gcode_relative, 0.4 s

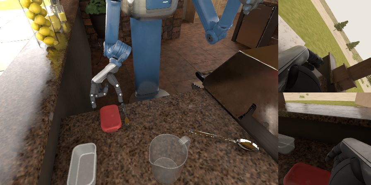R 666 -450 982, 54 0 -84, 1 -100 0, 76, tips 22 0 177, 21 133 179, 8 62 105, -14 57 94, -30 56 85. L 686 101 1429, 23 -97 -4, -95 -23 19, 136, tips 21 15 175, 30 -148 177, 6 -149 178, -18 -150 173, -40 -147 146. Camera 1276 -420 1510, -76 17 -63, 26 97 -4

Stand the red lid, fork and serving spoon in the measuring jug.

T1 G91 G1 X1.1 Y-2.7 Z-42.5 A0.5 B0.2 C-0.5 S76.8
